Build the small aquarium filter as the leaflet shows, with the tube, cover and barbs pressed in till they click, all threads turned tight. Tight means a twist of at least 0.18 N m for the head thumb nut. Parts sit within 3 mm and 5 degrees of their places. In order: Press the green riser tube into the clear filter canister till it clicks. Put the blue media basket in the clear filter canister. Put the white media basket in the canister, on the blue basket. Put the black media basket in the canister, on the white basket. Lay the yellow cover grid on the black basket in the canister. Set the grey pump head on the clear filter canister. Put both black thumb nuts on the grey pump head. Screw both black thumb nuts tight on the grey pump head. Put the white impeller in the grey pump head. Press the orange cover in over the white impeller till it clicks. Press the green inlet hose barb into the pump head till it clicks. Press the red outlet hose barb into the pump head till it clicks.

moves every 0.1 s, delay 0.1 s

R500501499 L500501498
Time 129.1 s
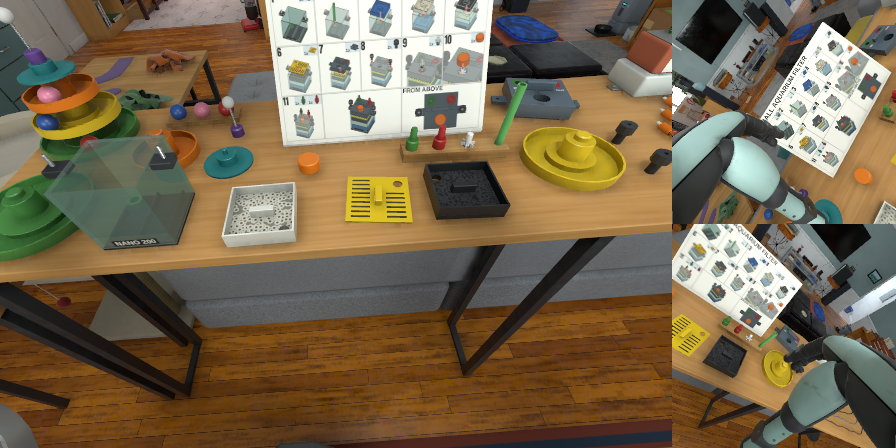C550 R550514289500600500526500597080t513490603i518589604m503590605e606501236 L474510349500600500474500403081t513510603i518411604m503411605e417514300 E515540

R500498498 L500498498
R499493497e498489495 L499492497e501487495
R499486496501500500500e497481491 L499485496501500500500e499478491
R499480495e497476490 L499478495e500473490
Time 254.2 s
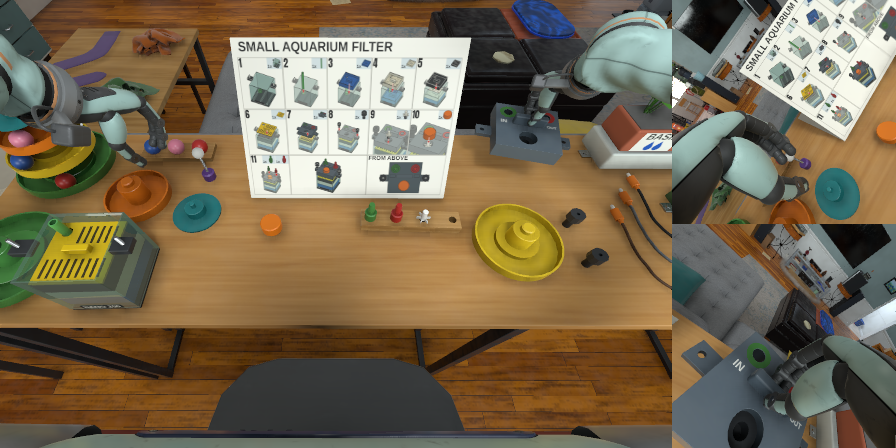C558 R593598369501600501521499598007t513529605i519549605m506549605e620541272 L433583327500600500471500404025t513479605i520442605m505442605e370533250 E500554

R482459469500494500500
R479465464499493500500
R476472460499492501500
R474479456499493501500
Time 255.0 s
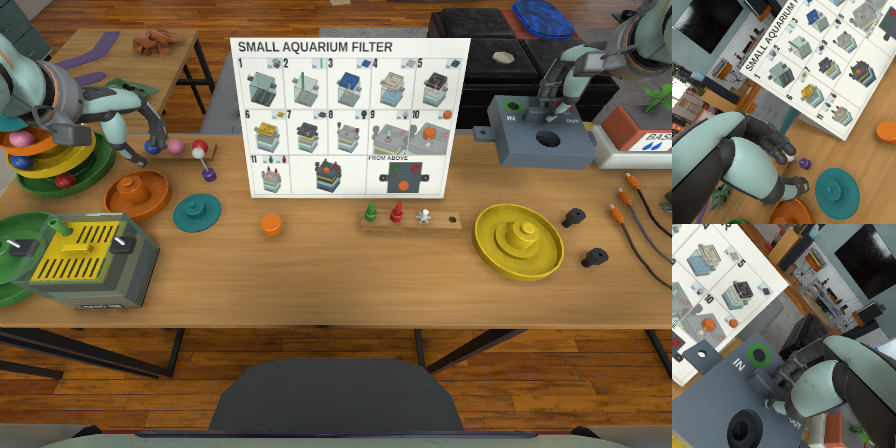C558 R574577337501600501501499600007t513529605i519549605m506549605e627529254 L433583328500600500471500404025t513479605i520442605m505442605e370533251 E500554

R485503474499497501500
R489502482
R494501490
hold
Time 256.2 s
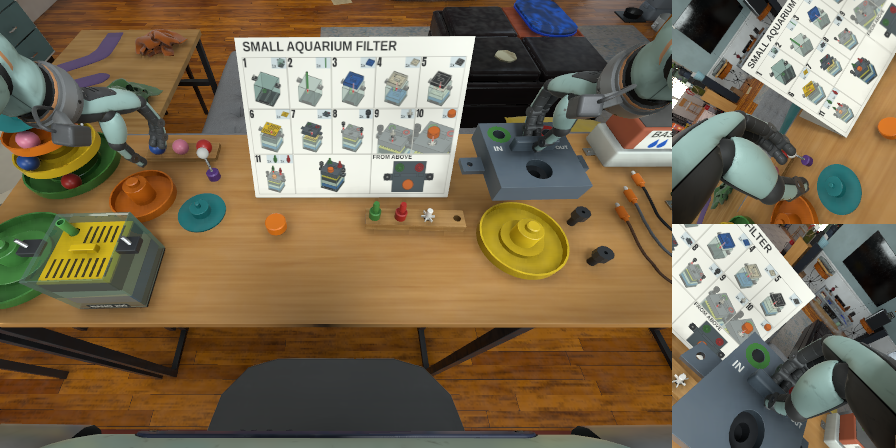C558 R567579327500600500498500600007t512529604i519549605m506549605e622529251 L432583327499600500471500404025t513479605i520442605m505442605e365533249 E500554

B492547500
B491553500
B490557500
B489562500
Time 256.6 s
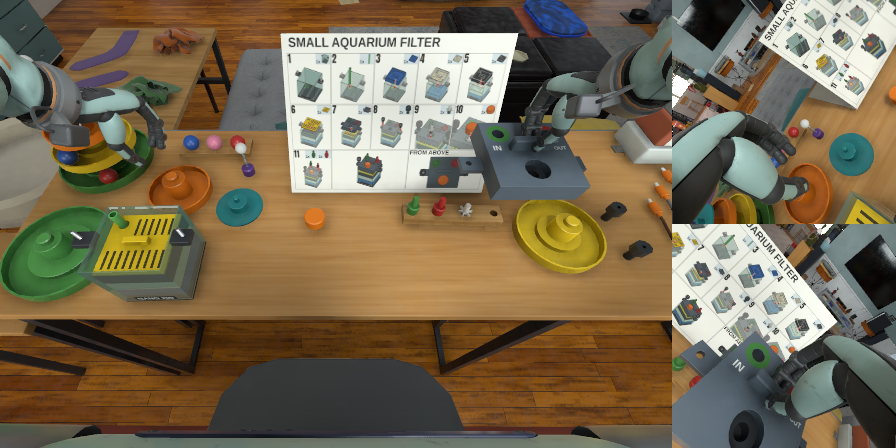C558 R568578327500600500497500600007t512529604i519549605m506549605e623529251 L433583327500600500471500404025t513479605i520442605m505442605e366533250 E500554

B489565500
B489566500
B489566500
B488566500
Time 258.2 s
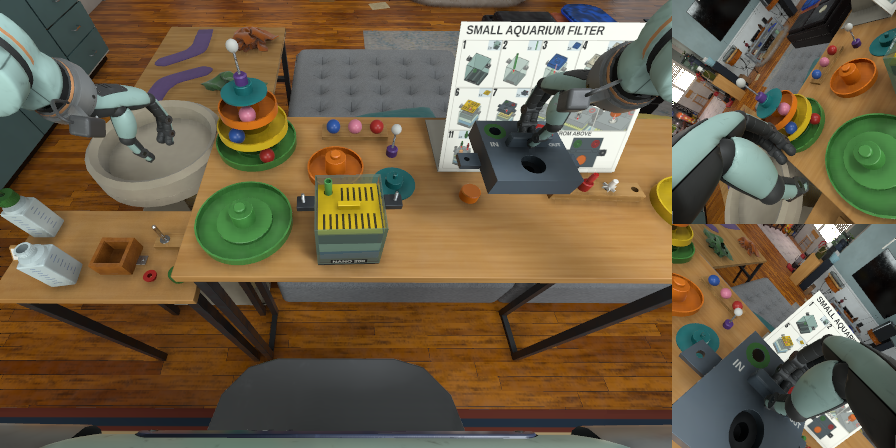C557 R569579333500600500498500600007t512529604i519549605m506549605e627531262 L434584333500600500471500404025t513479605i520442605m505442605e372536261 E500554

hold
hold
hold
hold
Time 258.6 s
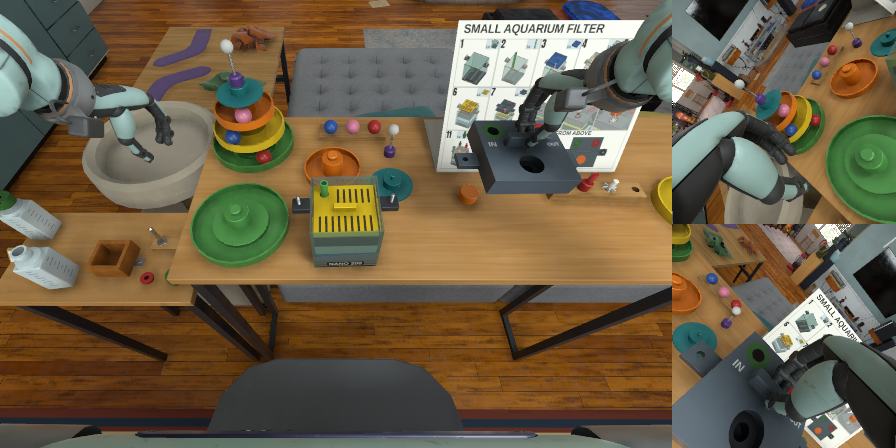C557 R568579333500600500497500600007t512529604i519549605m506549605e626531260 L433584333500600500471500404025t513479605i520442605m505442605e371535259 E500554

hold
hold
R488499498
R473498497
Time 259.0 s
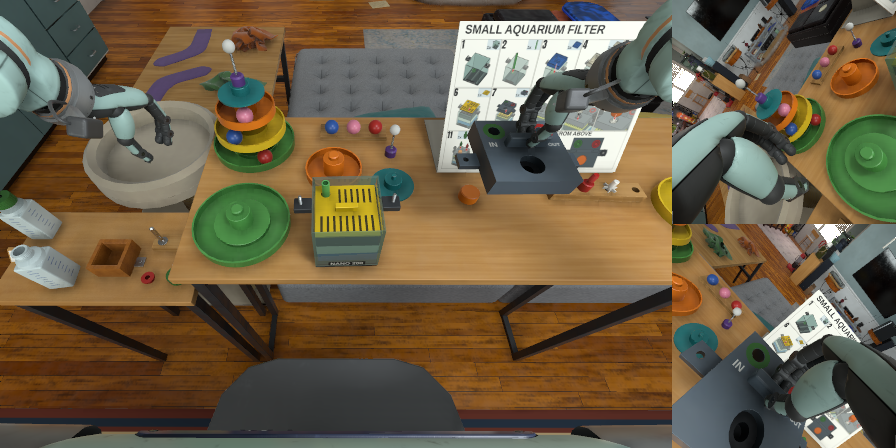C557 R567579333500600500498500600007t512529604i519549605m506549605e625531262 L433584333500600500471500404025t513479605i520442605m505442605e371535259 E500554

R461495497
R453493496499500500500
R448492495499499500500
R447491495
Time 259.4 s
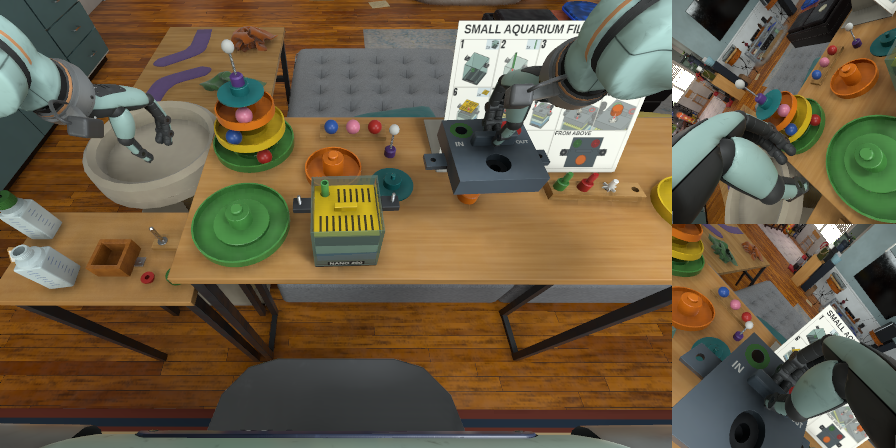C557 R550577331500600499497501600007t512529604i519549605m506549605e616529278 L433584333500600500471500404025t513479605i520442605m505442605e371535259 E500554

R447492495499499500500
R447494495
R447497495499500500500
R449501495
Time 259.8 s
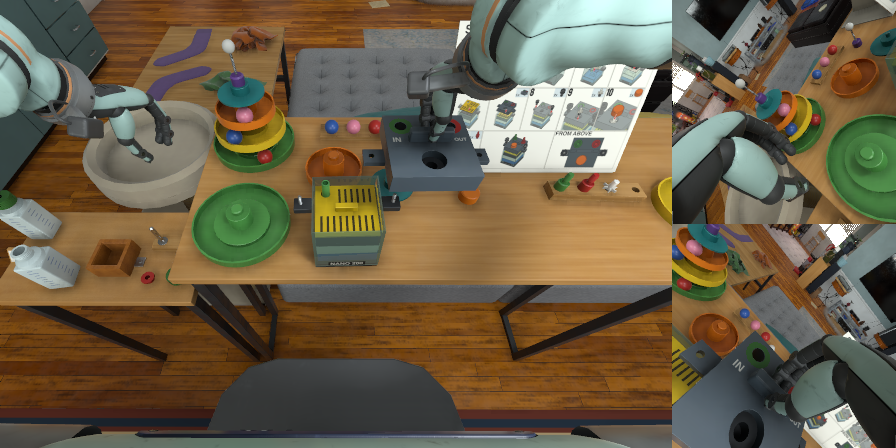C557 R526574330501600498497502600007t512529604i519549605m506549605e597524294 L433584333500600500471500404025t513479605i520442605m505442605e371535259 E500554

R452510495499499500500
R459520495
R474527496
R488531497
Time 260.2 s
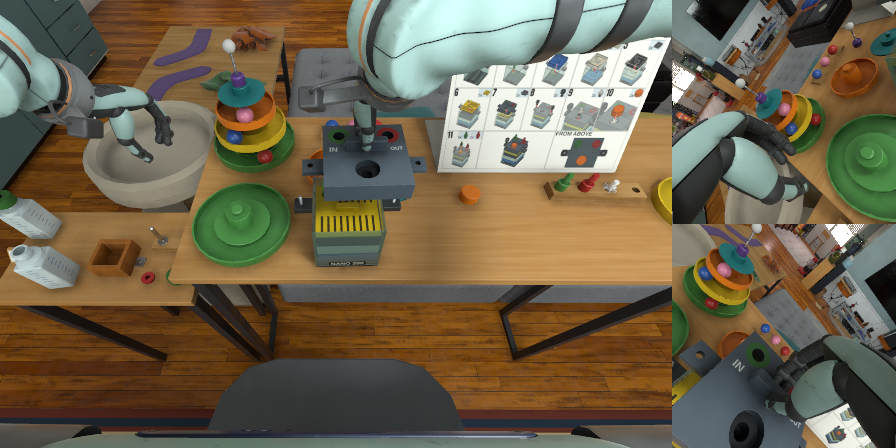C557 R506580328502600497496503600007t512529604i519549605m506549605e580525303 L433584332500600500471500404025t513479605i520442605m505442605e372535259 E500554

R497526498
R502518499
R502509499
R501503498499500500500
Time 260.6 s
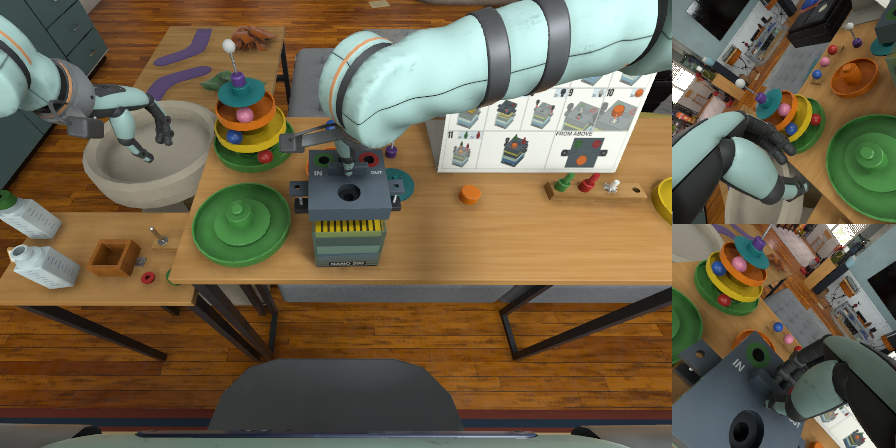C557 R504590328501600497496503600007t512529604i519549605m506549605e578530305 L433584332500600500471500404025t513479605i520442605m505442605e371535259 E500554

hold
hold
hold
hold
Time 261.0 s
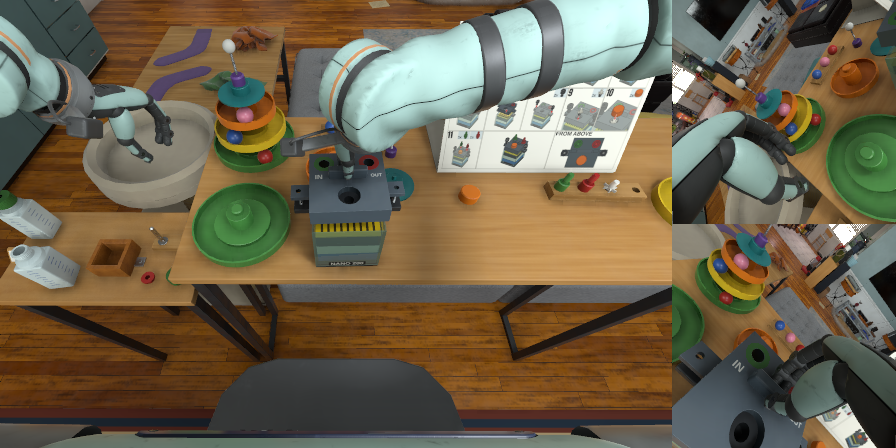C557 R504591328502600496496504600007t512529604i519549605m506549605e578530305 L433584332500600500471500404025t513479605i520442605m505442605e372535259 E500554

R503499499
hold
R502500498
R502500498
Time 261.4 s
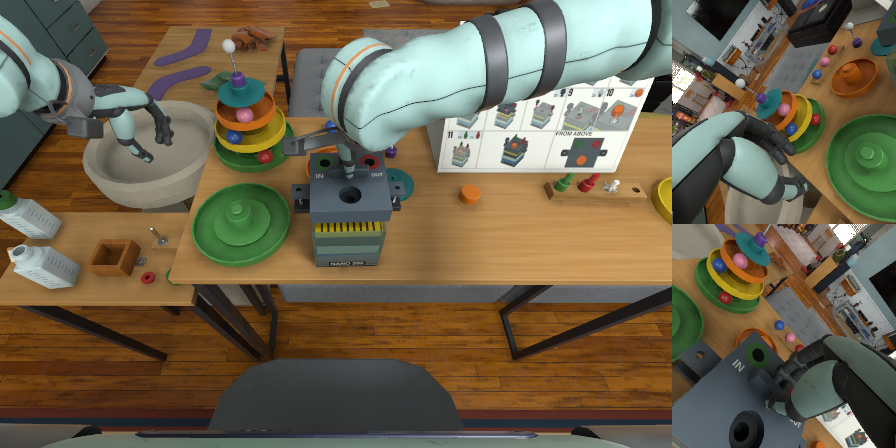C557 R504591328501600496496504600007t512529604i519549605m506549605e578530305 L433584332500600500471500404025t513479605i520442605m505442605e371535259 E500554

hold
hold
hold
R500500499500500499500
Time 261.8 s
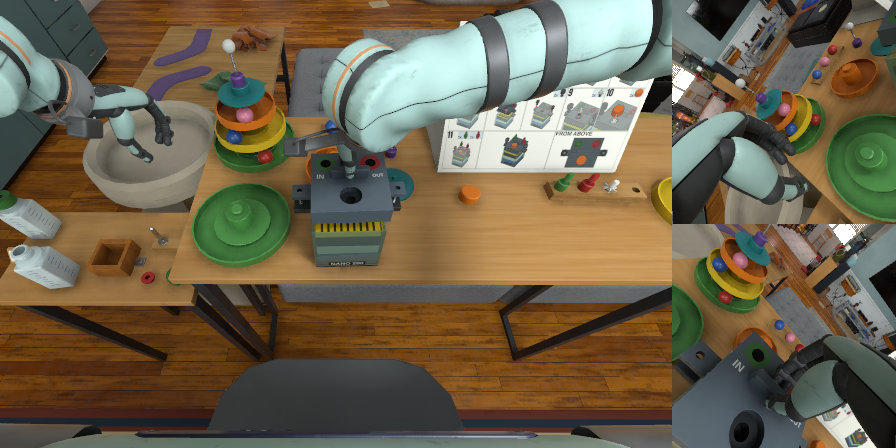C557 R505591328501600496496504600007t512529604i519549605m506549605e579530305 L433584332500600500471500404025t513479605i520442605m505442605e371535259 E500554

R499502499500501499500
R500503499
R501504499
R501505498
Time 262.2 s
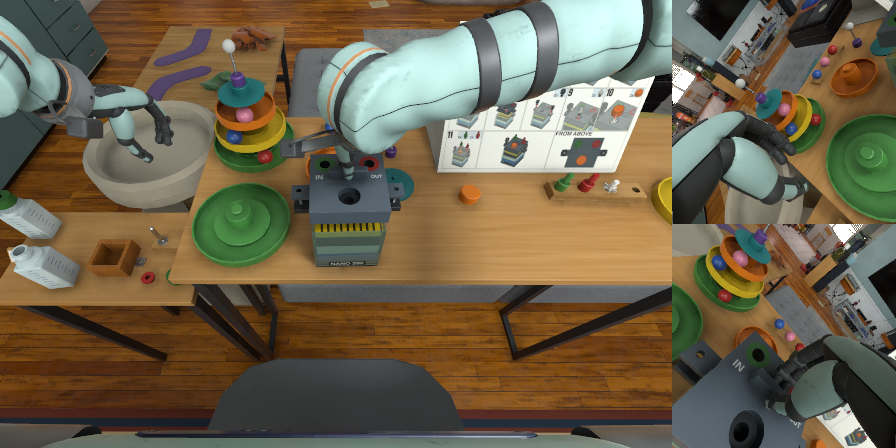C557 R504592329502600496497504600007t512529604i519549605m506549605e577531305 L433584332500600500471500404025t513479605i520442605m505442605e371535259 E500554

R501505498
R501505498
R501505498t502517494i500493498
R501505499
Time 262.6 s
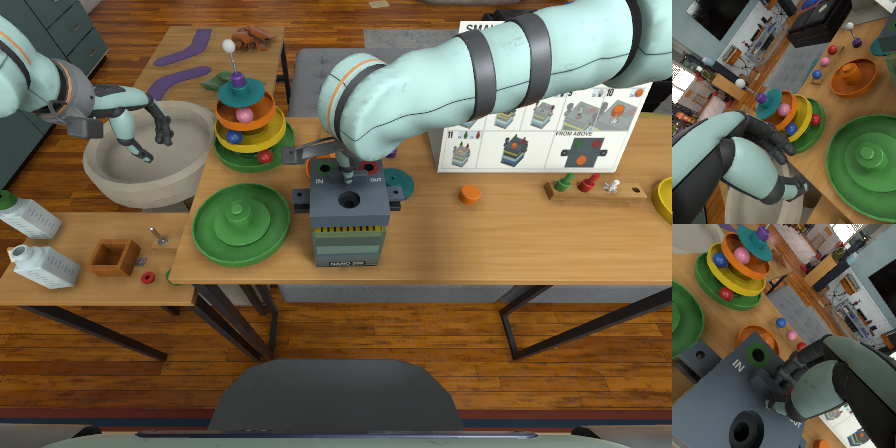C557 R504594328502600496497504600007t512529604i519549605m506549605e577532306 L433584332500600500471500404025t513479605i520442605m505442605e371535259 E500554

R501505499
R501505498
R501505498
R501504499
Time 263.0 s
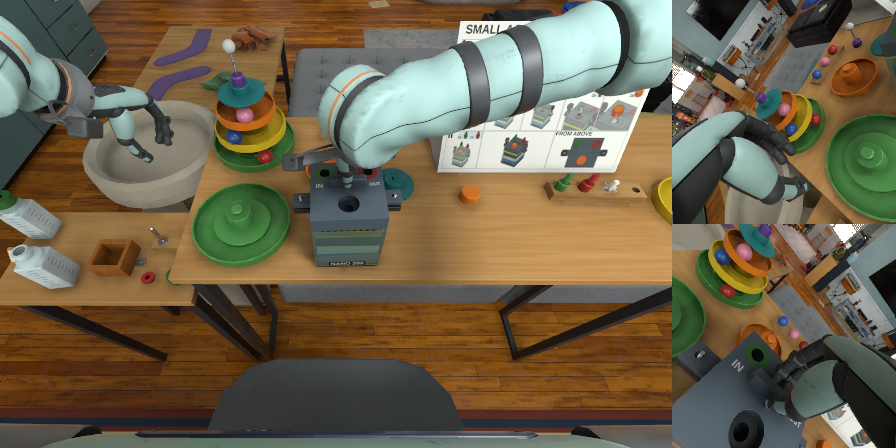C557 R504597328502600496497504600007t513529605i521549605m506549605e577534306 L433584332500600500471500404025t513479605i520442605m505442605e371535259 E500554

R501503499
hold
R501501498
hold
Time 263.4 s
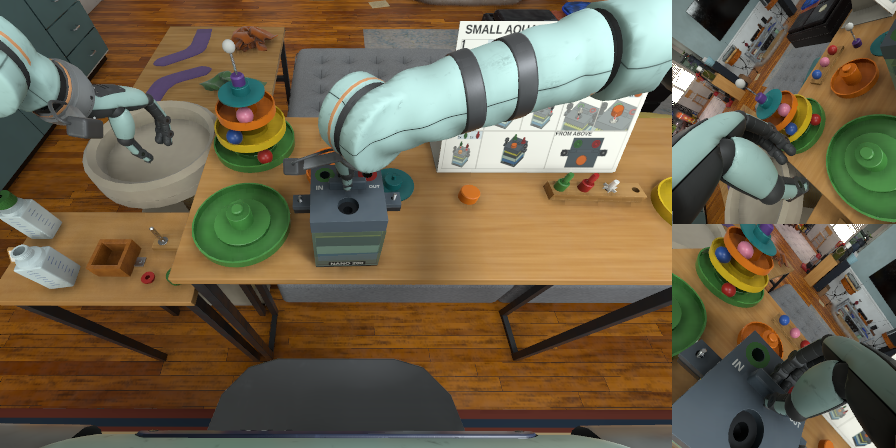C557 R504598329502600496497504600007t513529605i521549606m506549605e577535306 L433584332500600500471500404025t513479605i520442605m505442605e371535259 E500554

hold
R501499499
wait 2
R501500498
R501501498t501511497i499496499m499495498
Rt500502500i500499500m500499500
Rt500499500i500501500m500501500
Rt500499500i500501500m500501500
Rt500498499i500502499m500502499
Rt500498500i500503500m500503500
Rt500493500i500508500m500507500
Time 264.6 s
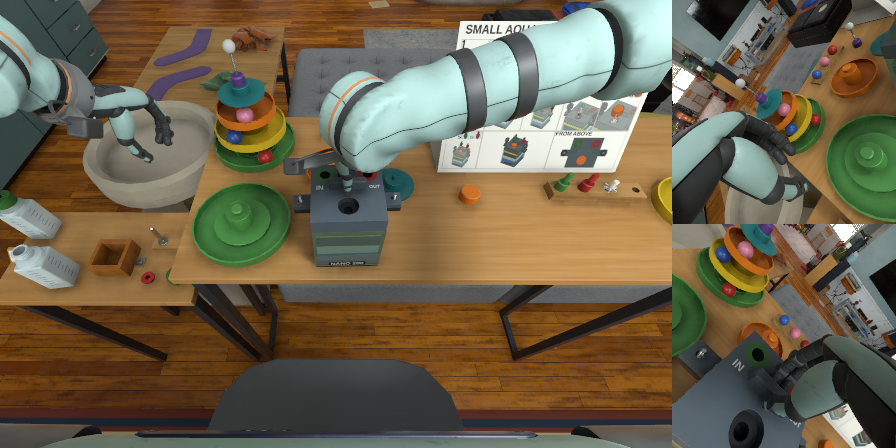C557 R504598329502600496497504600012t513527605i521551605m506551605e577535306 L433584333500600500471500404025t513479605i520442605m505442605e371535259 E500554

Rt500494500i499507500
hold
Ri499501500
hold
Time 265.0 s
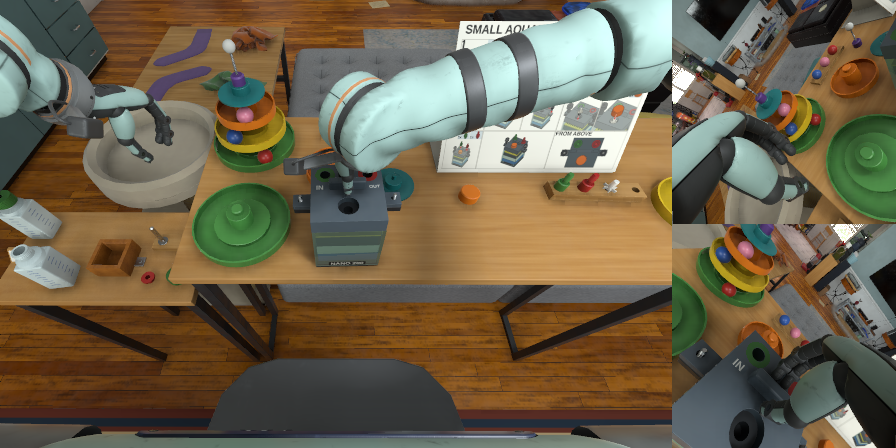C557 R504598329502600496497504600025t512521605i520558606m506558606e577535307 L433584333500600500471500404025t513479605i520442605m505442605e371535259 E500554

hold
R501496499
R501485499500499500500
R505474499500498500500
R514466499501495501500
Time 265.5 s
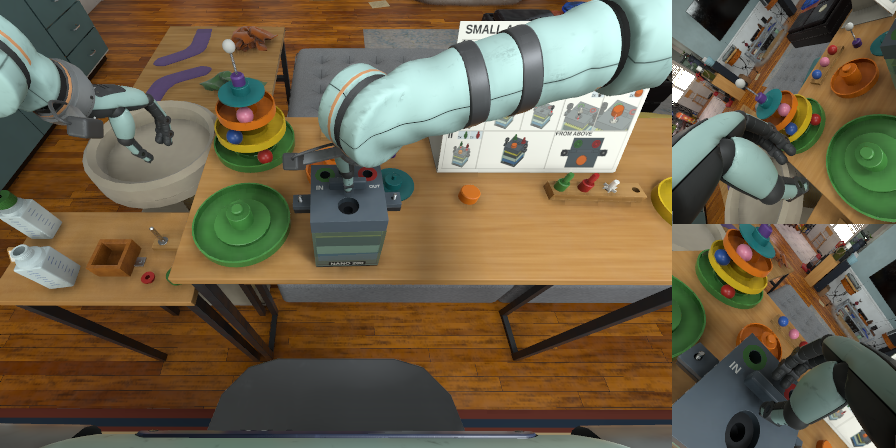C557 R504593329502600496496504600025t512520605i520558606m506558606e578531305 L433584333500600500471500404025t513479605i520442605m505442605e371535259 E500554

R526465500501492501500
R541475501501490501500
R550486502500488501500
R554496502500488501500
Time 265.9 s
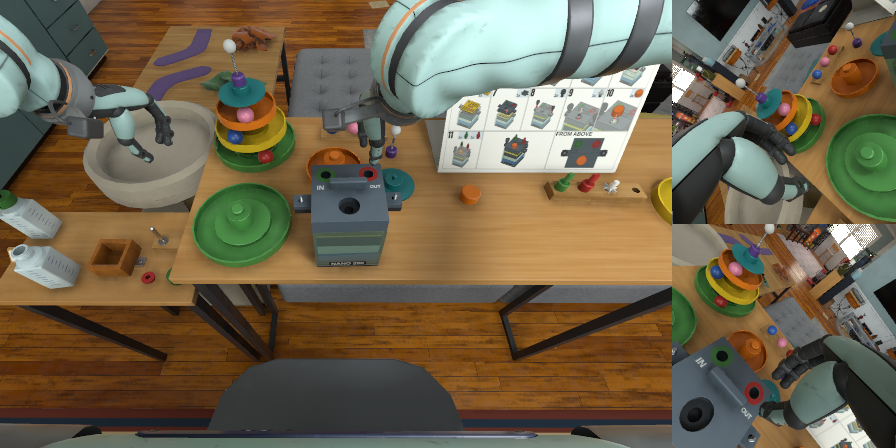C557 R518580330501600497483503598025t512520605i520558606m506558606e599529295 L433584333500600500471500404025t513479605i520442605m505442605e372535259 E500554

R554502502501490500500
R553506502501490500500
R552508503501490500500
R551508502501491500500
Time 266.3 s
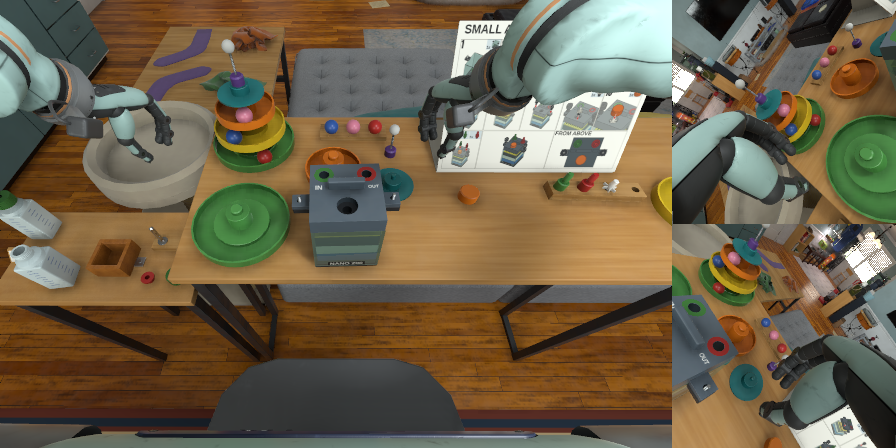C557 R541581331500600499467501594025t512520605i520558606m506558606e619535276 L433584333500600500471500404025t513479605i520442605m505442605e371535259 E500554

R549507502501493500500
R542506502500494500500
R534505501500495500500
R525503501
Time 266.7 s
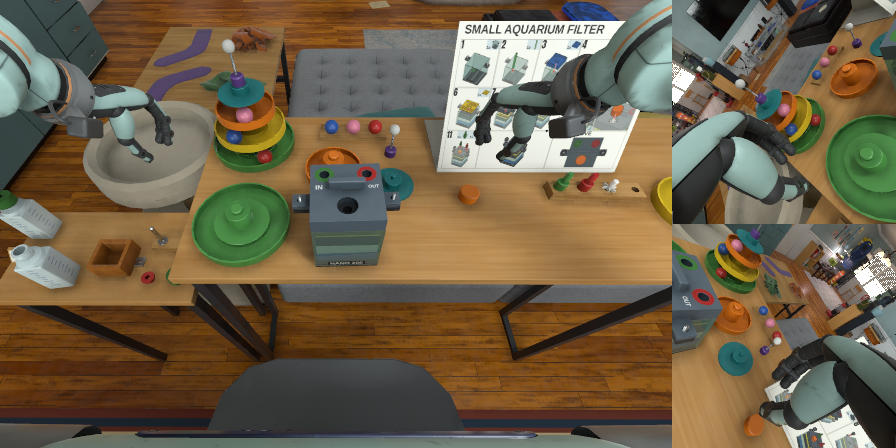C557 R561584333499600499457500590025t512520605i520558606m506558606e627535261 L433584333500600500471500404025t513479605i520442605m505442605e371535260 E500554

R516502500500498499500
R507501500
hold
hold
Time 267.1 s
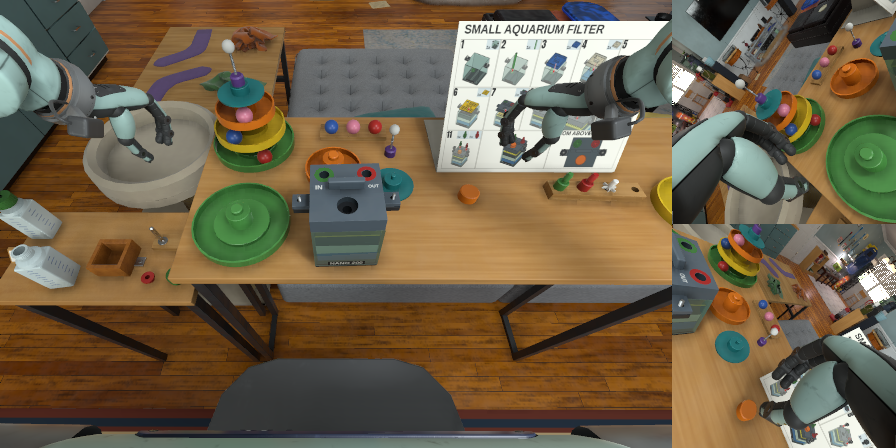C557 R567584333500600500455500589025t512520605i520558606m506558606e628535258 L433584333500600500471500404025t513479605i520442605m505442605e371535260 E500554

hold
R500501498
hold
R499502498
R498502498
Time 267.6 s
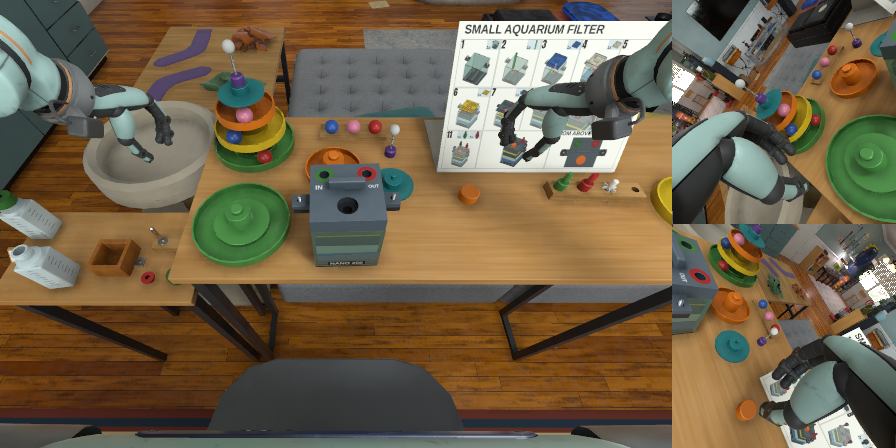C557 R567584333500600500455500589025t512520605i520558606m506558606e628535258 L433584333500600500471500404025t513479605i520442605m505442605e371535260 E500554

R499501498
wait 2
B500499500
B500496500
B500491500
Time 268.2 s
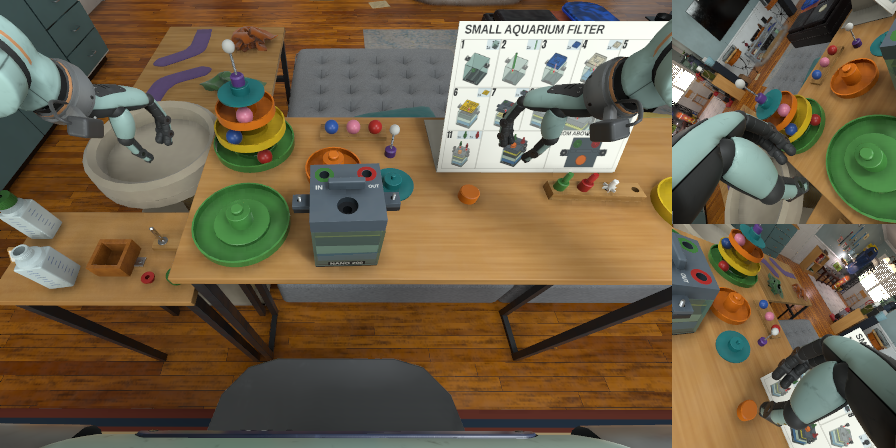C557 R567584333500600500455500589025t512520605i520558606m506558606e629535258 L433584333500600500471500404025t513479605i520442605m505442605e372535260 E500554

B500486500
B501481500
B501476500
B501470500
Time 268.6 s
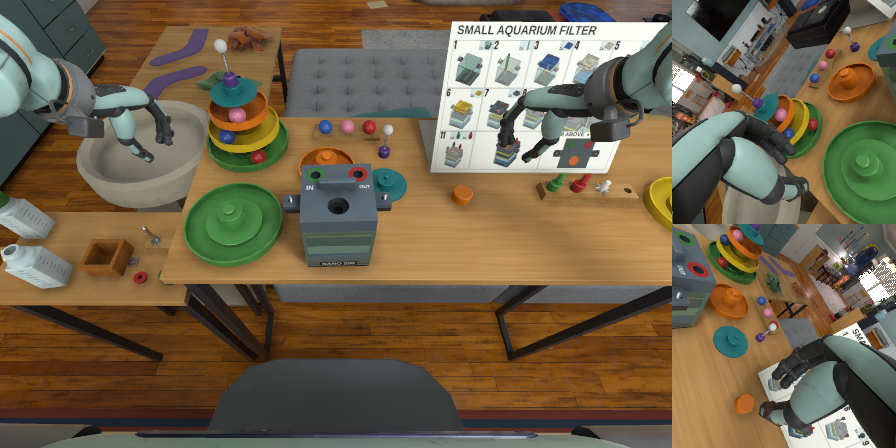C557 R567584333500600500455500589025t512520605i520558606m506558606e631535258 L433584333500600500471500404025t513479605i520442605m505442605e374535260 E500554

B500466500
B500462499
B501457499
B501453500
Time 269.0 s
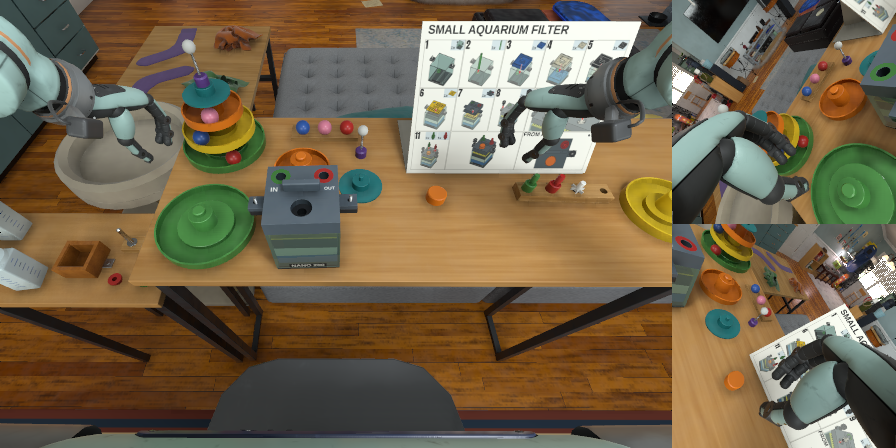C557 R567584332500600500455500589025t512520605i520558606m506558606e632535257 L433584332500600500471500404025t513479605i520442605m505442605e374535259 E500554

B501449500
B501446500
B501442500
B501439499
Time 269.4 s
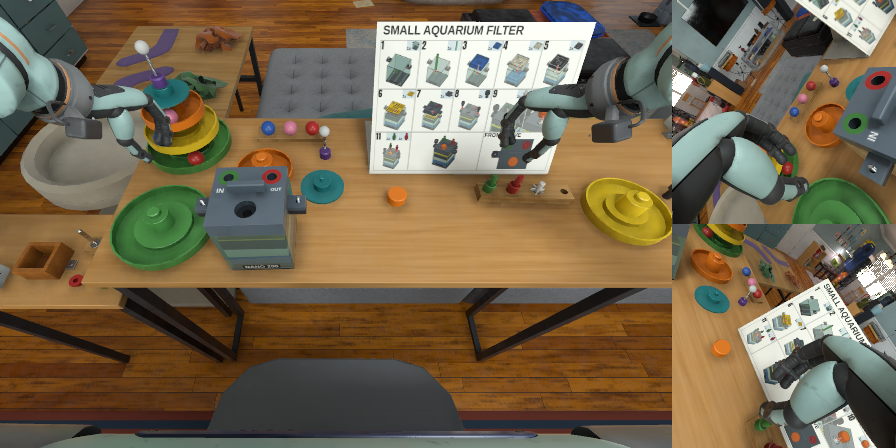C557 R567584332500600500455501589025t512520605i520558606m506558606e632534256 L433584332500600500471500404025t513479605i520442605m505442605e375535258 E500554

B502437499
B502434500
B502432500
B502431499
